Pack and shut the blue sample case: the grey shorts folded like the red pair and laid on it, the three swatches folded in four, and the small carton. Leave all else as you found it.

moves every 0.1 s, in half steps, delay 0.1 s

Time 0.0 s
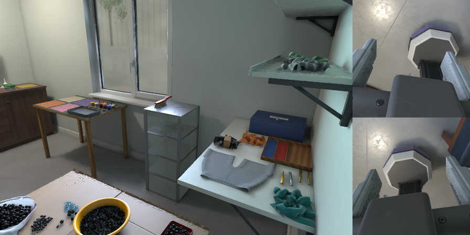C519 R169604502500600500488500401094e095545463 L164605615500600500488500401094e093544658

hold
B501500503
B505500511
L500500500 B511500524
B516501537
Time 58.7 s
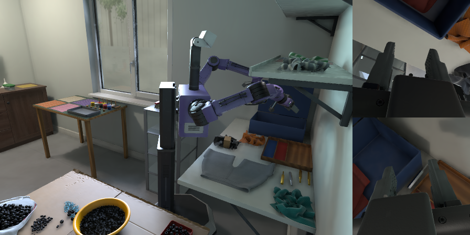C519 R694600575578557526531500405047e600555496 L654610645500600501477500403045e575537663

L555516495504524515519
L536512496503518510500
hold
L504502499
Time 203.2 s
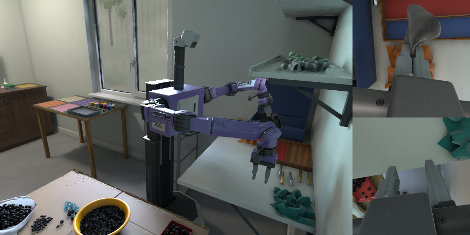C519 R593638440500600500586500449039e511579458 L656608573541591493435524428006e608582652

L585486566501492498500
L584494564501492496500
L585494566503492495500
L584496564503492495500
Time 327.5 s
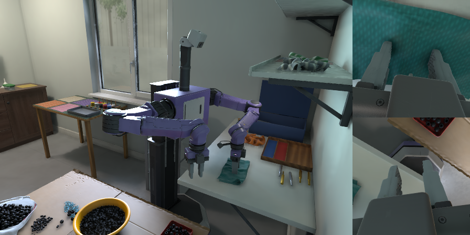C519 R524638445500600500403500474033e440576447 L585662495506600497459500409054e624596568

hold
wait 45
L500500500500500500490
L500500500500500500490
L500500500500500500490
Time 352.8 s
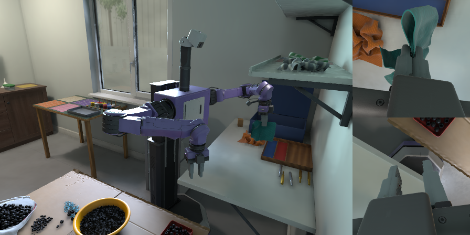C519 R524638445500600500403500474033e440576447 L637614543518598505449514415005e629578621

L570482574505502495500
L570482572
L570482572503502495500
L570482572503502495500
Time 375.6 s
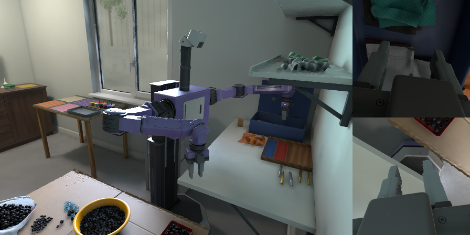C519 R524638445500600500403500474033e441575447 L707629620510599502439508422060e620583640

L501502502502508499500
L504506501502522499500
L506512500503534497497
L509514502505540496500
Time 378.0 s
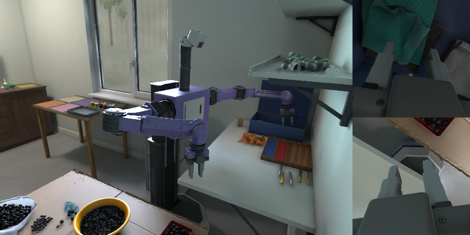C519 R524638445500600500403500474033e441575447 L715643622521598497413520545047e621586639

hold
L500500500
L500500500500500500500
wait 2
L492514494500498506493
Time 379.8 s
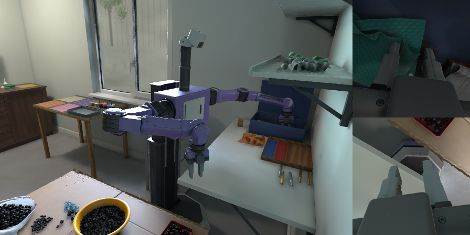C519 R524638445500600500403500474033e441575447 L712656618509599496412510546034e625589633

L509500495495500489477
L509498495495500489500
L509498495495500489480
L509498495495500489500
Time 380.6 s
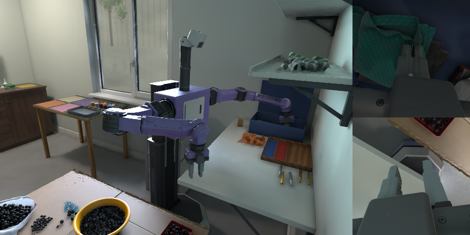C519 R524638445500600500403500474033e441575447 L715656617521597490414523545003e622589637

hold
hold
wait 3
L502474499504502499500
L502448499505504496500
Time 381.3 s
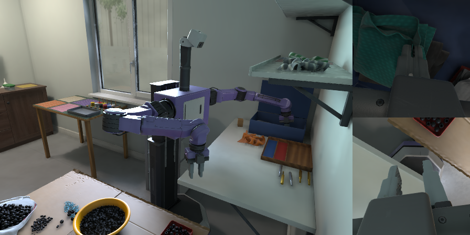C519 R524638445500600500403500474033e441575447 L715656617521597490414524545003e622589637

L502426499509506495500
L502428499509506495500
L502448499
hold
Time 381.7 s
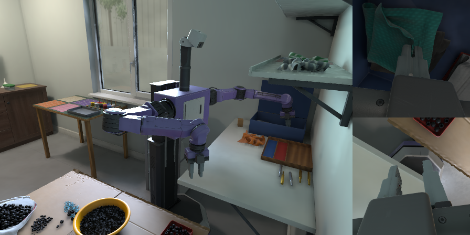C519 R524638445500600500403500474033e441575447 L715646617523597493416524548003e621586639

hold
hold
hold
L487510497498502499500
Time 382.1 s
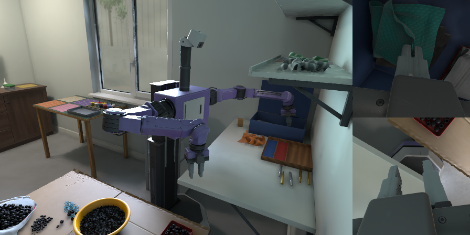C519 R524638445500600500403500474033e441575447 L716643617524597494416523549003e621586639

L474518495495502497500
L463528496493502498500
L463528496491500498500
L468528496492500500500
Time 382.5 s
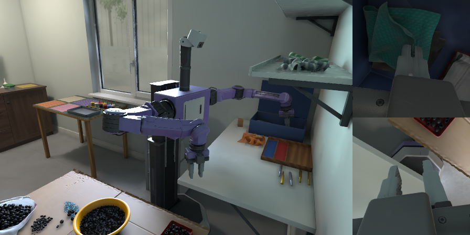C519 R524638445500600500403500474033e441575447 L712646616525597492417525549003e618586643

L474528495494500502500
L476528494495502504500
L478528494
L485520498496500501500
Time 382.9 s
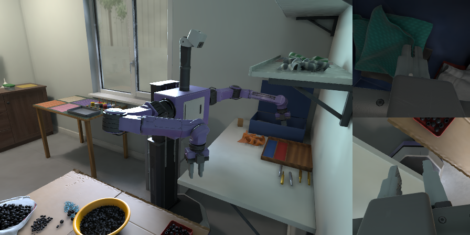C519 R524638445500600500403500474033e441575447 L707651615524596488417527549003e615587648

L494510500498500501500
L498502501
hold
hold
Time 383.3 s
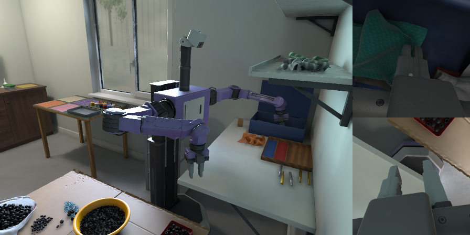C519 R524638445500600500403500474033e441575447 L705653615523596487417527548003e614588649

hold
L515480502501498496500
L529460507501496489500
L539444508502494485500
L538444508502492485500
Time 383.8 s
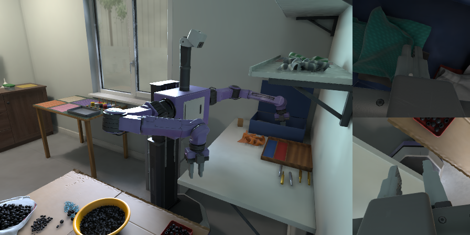C519 R524638445500600500403500474033e441575447 L707650615526596487417529548003e614587648

L526460505
L513480503
hold
hold
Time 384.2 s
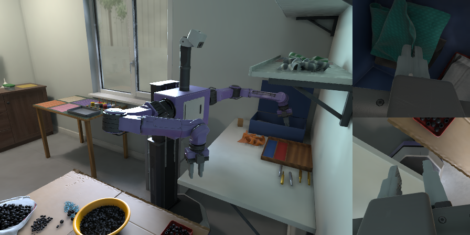C519 R524638445500600500403500474033e441575447 L712643616532594489417533545003e615587648

hold
hold
R500492500e500496500 L500492500e498494501
R500480500e500484500 L500480500e498480501
R500464500e500466500 L500464500e498464501
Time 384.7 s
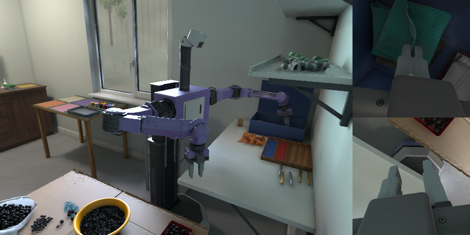C519 R524638445500600500403500474033e441575447 L712642616532594489417534545003e615586647

R498450501e500454500 L498450501e498454501
R498442501e500450500 L500440500e499450502
R500444500e500450500 L500442500e498450501
R500448500e500450500 L500448500e500452500
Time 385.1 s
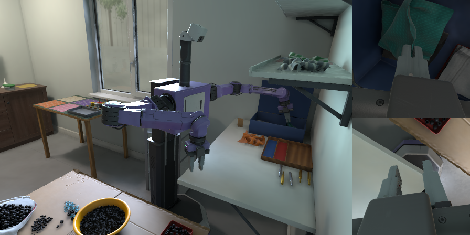C519 R524630445500600500403500474033e440568447 L712635616532594489417534545003e615579648

R500452500e500452500 L500452500e498454501
R500454500e500454500 L500454500e498454501
R500454500e500454500 L500454500e498454501
R500456500e500454500 L500456500e498454501
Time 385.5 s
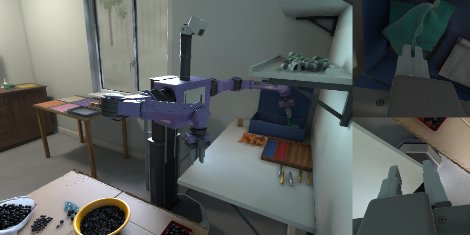C519 R524620446500600500403500474033e440560447 L712625616532594489417534545003e615571648

R499454498e500454500 L500454500e498454501
R500452500e500454500 L500452500e498454501
R500454500e500454500 L500454500e498454501
R500456500e500454500 L500454500e498454501
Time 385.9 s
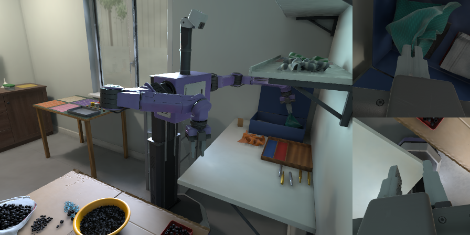C519 R524613445500600500403500474033e440552447 L712617616532594489417534545003e615563648

R498456501e500454500 L500456500e498454501
R498460501e500454500 L500460500e498454501
R500472500e502462499 L500472500e500460500
hold
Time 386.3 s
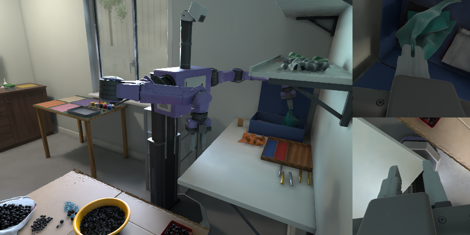C519 R524604445500600500403500474033e440543447 L712609616532594489417534545003e615555648

hold
hold
R500498500
hold
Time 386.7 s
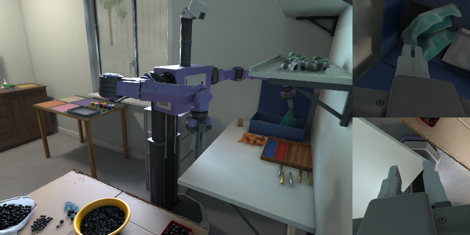C519 R524603445500600500403500474033e441541447 L713608616532594489417533545003e615552647

hold
hold
hold
hold
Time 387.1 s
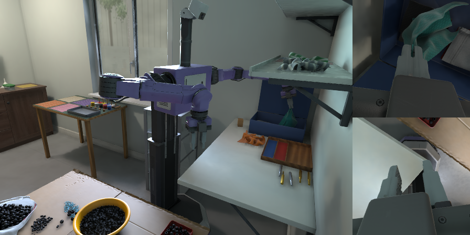C519 R524603445500600500403500474033e441541447 L712608616532594489417534545003e615552647

hold
hold
hold
hold
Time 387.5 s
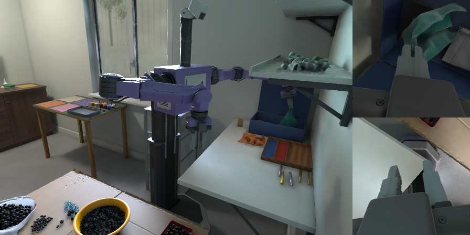C519 R524603445500600500403500474033e441541447 L712608616532594489417534545003e615552647

hold
hold
hold
hold
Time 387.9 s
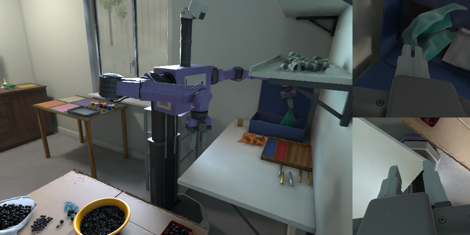C519 R524603445500600500403500474033e441541447 L712608616532594489417533545003e615552647

hold
hold
hold
hold
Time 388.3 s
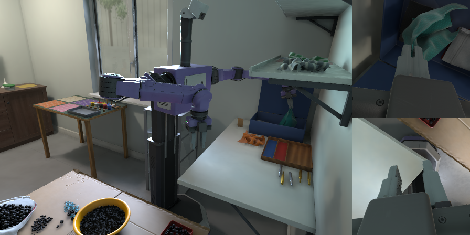C519 R524603445500600500403500474033e441541447 L712608616532594489417533545003e615552647

hold
L489488497495492489500
L479476493490486480500
L471464492486480473500e442500560
L466460491484480473500e443498555
L452462491482478480500e438496552
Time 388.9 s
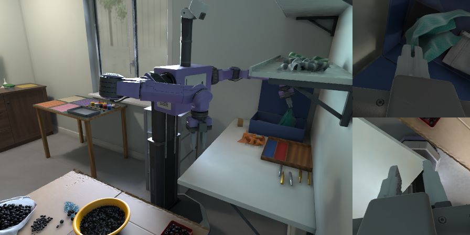C519 R525603445500600500403500474033e441540447 L710605615542590488418543538003e609552653

L436468493480478489500e433500552
L424468494480478495500
L420468497481478497500
L420468497481478499500
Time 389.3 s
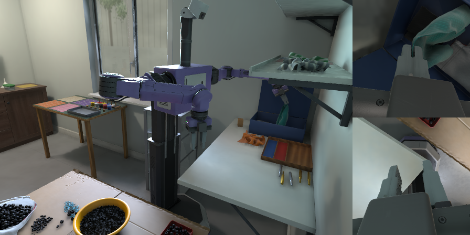C519 R524603445500600500403500474033e441540447 L700599614552584485419555521003e597552662

L420468497479476500500
L420470497479476500500
L420468495481476499500
L417462492485478504500
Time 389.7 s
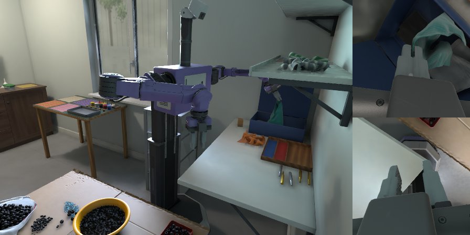C519 R524603445500600500403500474033e441540447 L687593613556581483418557505003e585552668

L415452484487480512500
L414448480490480515500
L413446478490480517500
L413444478490478517500
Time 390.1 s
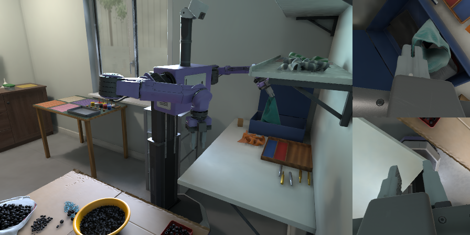C519 R524603446500600500403500474033e441540447 L671585611556581483417554487003e575551671

L413444478490478517500
L413444478490478517500
L414446476491478519500
L420454472492478523500
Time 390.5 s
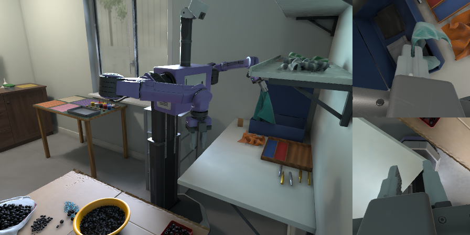C519 R524603445500600500403500474033e441540447 L655575607550585485415545472003e570548672

L427462468493474529500
L435468466494472531500
L437470466494472533500
L436472464494472533500
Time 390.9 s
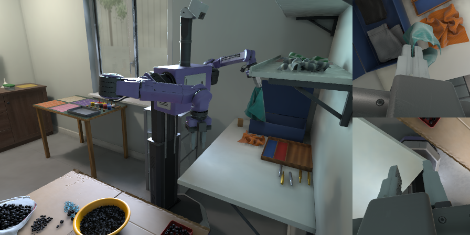C519 R524603445500600500403500474033e441540447 L642568602540591489415532457003e570540671

L434470464494472533500e526450482
L432470463494472533500e534466482
L434470462496472530500e552494486
L438484455497470528500e590532479
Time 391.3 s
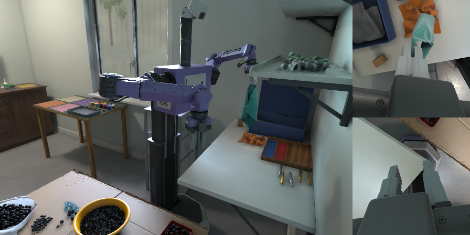C519 R524603445500600500403500474033e441540447 L632563596526596491419517444003e574531669

L444496447501468525500e618552469
L448506440502466522500e632560453
L449508437505466519500e628554438
L447510436505464517500
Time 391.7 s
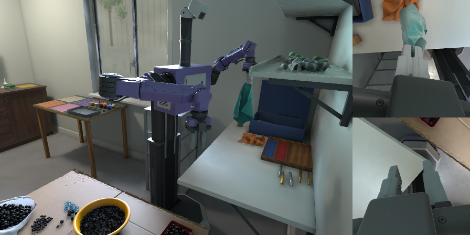C519 R524603446500600500403500474033e441540447 L620561587511599494431503427003e592538664

L445508434505464517500
L445508434503464520500
L447508436503464518500e578530414
L450514439501464512500e556514426
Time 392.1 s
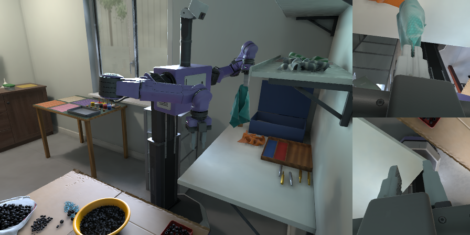C519 R524603445500600500403500474033e441541447 L611563575501600499448499415003e612547650

Re498496501 L451518443501466502500e545498438
L452522445501466498500e537492438
L452522447501466496500e533486439
L452524447501466496500e529478440
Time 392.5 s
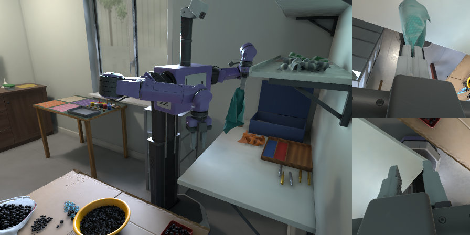C519 R524603446500600500403500474033e441540447 L602566565497600500466499406003e622548638

L456524448501468496500e525472441
L470516465499478496500e515480458
hold
L497500497498496501500
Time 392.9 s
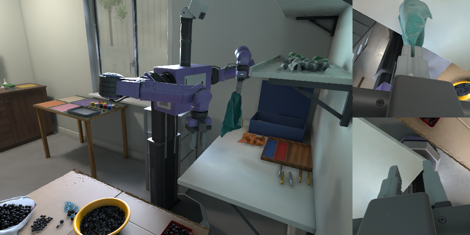C519 R524603445500600500403500474033e441540447 L594570556500600501484501401003e627544627

hold
hold
hold
L499500498
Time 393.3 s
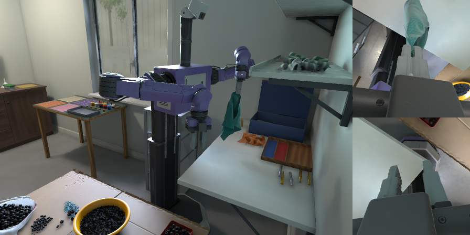C519 R524603446500600500403500474033e441540447 L594570555500600500486500401003e627544626

hold
L499500498
hold
hold
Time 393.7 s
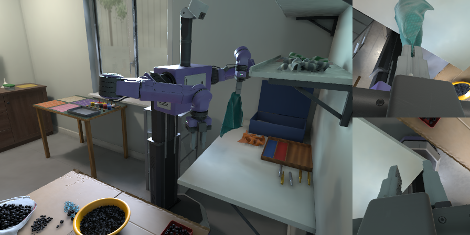C519 R524603445500600500403500474033e441540447 L594570555500600500486500401003e627544626

hold
hold
hold
hold
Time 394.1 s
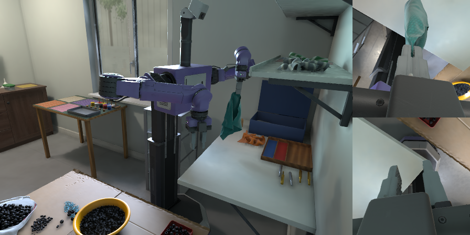C519 R524603445500600500403500474033e441540447 L594570555500600500486500401003e627544626

hold
hold
hold
hold
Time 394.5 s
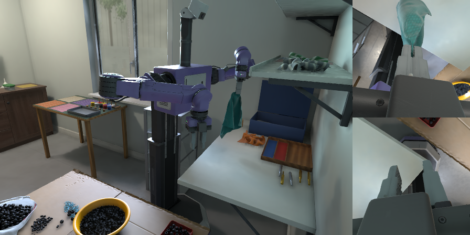C519 R524603445500600500403500474033e441540447 L594570555500600500486500401003e627544626

hold
hold
hold
hold
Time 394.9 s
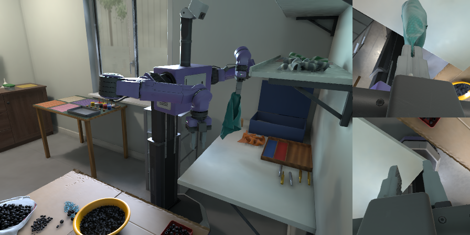C519 R524603445500600500403500474033e441540447 L594570555500600500486500401003e627544626

hold
hold
hold
hold
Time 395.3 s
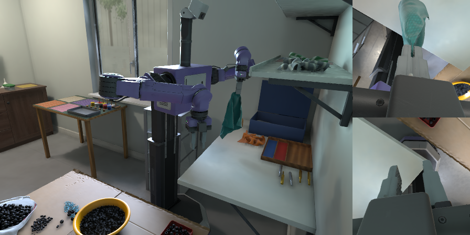C519 R524603445500600500403500474033e441540447 L594570555500600500486500401003e627544626

hold
hold
hold
hold
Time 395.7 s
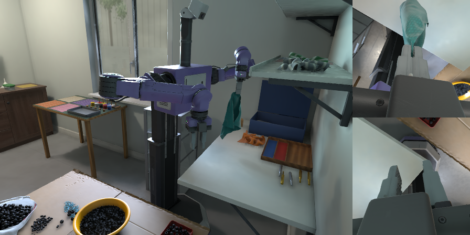C519 R524603445500600500403500474033e441540447 L594570555500600500486500401003e627544626

hold
hold
hold
hold
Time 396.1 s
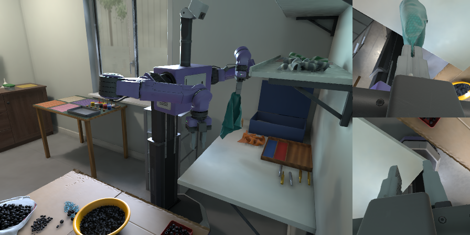C519 R524603445500600500403500474033e441540447 L594570555500600500486500401003e627544626

hold
hold
hold
hold
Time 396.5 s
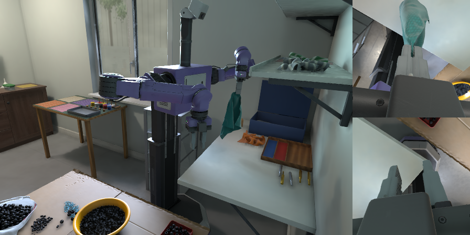C519 R524603445500600500403500474033e441540447 L594570555500600500486500401003e627544626

hold
hold
hold
hold
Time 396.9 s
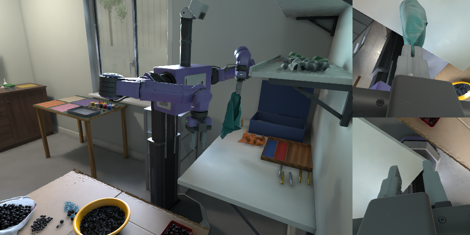C519 R524603445500600500403500474033e441540447 L594570555500600500486500401003e627544626

hold
hold
hold
hold
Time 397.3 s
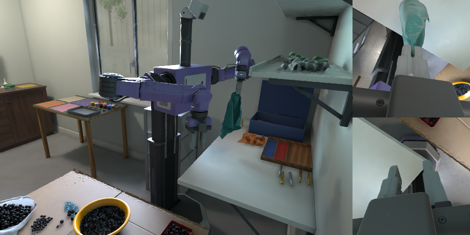C519 R524603445500600500403500474033e441540447 L594570555500600500486500401003e627544626

hold
hold
hold
hold
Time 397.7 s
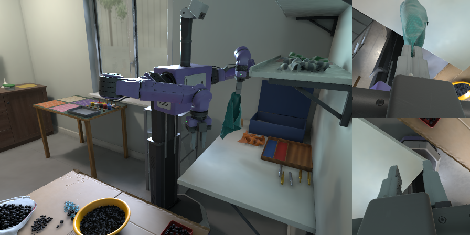C519 R524603445500600500403500474033e441540447 L594570555500600500486500401003e627544626

hold
hold
hold
hold
hold
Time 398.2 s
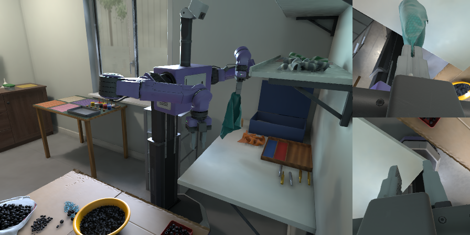C519 R524603445500600500403500474033e441540447 L594570555500600500486500401003e627544626

hold
hold
hold
hold
